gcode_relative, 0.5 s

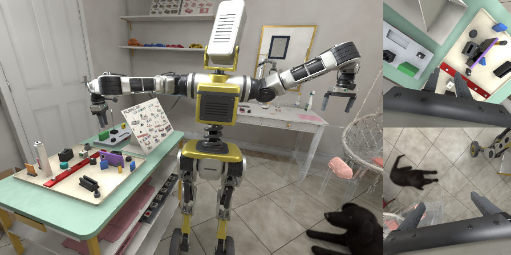R 192 -650 339, 0 0 -100, 0 100 0, 110. L 28 619 192, 2 -9 -100, -97 -24 0, 36. Base. Camera -814 18 560, 92 11 -37, 13 -99 4

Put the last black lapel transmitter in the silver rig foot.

T2 G91 G1 X-110.9 Y6.6 Z-39.5 A-5.7 B-1.3 C6.8 S35.7
